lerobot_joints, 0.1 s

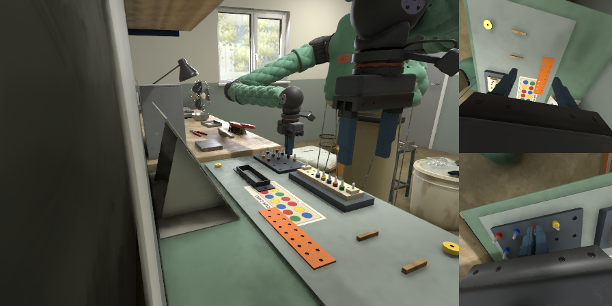R joints 67 24 -88 110 -113 90 -83, 625 69 911, 0 0 -100, 20 98 0, 5. L joints 89 53 -94 73 -89 85 99, 921 513 1072, 0 0 -100, 98 -20 0, 72. Torso joints 783. Base. Camera 1299 707 1193, -50 -81 -30, -84 54 -3
{"right_j1.pos": 67.1, "right_j2.pos": 24.1, "right_j3.pos": -87.7, "right_j4.pos": 110.1, "right_j5.pos": -112.7, "right_j6.pos": 90.4, "right_j7.pos": -83.1, "right_grip.pos": 4, "left_j1.pos": 89.3, "left_j2.pos": 52.5, "left_j3.pos": -93.6, "left_j4.pos": 73.0, "left_j5.pos": -89.4, "left_j6.pos": 85.5, "left_j7.pos": 98.9, "left_grip.pos": 65, "t1.pos": 782.9, "forward.pos": 0.0, "left.pos": 0.0, "turn_left.pos": 0.0}

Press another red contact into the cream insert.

{"right_j1.pos": 68.0, "right_j2.pos": 24.1, "right_j3.pos": -87.0, "right_j4.pos": 110.9, "right_j5.pos": -111.5, "right_j6.pos": 91.3, "right_j7.pos": -82.7, "right_grip.pos": 0, "left_j1.pos": 89.3, "left_j2.pos": 52.6, "left_j3.pos": -93.6, "left_j4.pos": 73.0, "left_j5.pos": -89.4, "left_j6.pos": 85.5, "left_j7.pos": 98.9, "left_grip.pos": 65, "t1.pos": 783.0, "forward.pos": 0.0, "left.pos": 0.0, "turn_left.pos": 0.0}
